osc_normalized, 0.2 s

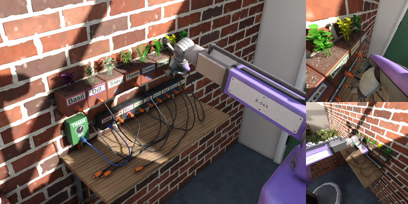R 765 -153 265, 53 18 -82, 7 -98 -17, 9, tips 15 28 122, 15 68 123, 6 36 87, -9 31 78, -18 32 70. Base. Camera -27 817 878, 58 -62 -53, -73 -68 0

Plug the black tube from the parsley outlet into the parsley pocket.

[0.003, 0.000, 0.000, -0.005, -0.009, 0.006, 0.80, 0.000, 0.000, 0.000, 0.000, 0.000, 0.000, 0.000, 0.000, 0.000, 0.000, 0.000, 0.000, 0.000, 0.000, 0.000, 0.000, 0.000, 0.000]
